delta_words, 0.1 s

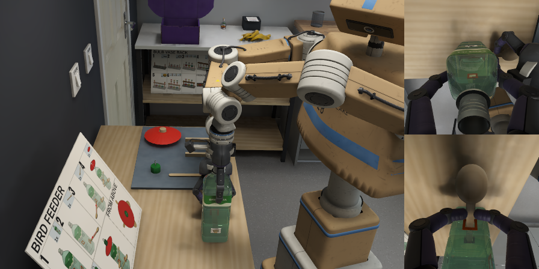R 61 767 927, 0 96 -28, 100 0 3, 8, tips 0 -14 130, 0 11 131. L 63 652 859, 0 100 1, -3 -1 100, 66, tips 0 43 146, 0 -40 147. Base. Camera 812, 2 50 87, 100 -3 0

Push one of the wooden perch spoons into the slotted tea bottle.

R right 0 open 2t500497500i500502500 L down 2 tipaway 0 close 15t500495500i500509499 B500500500
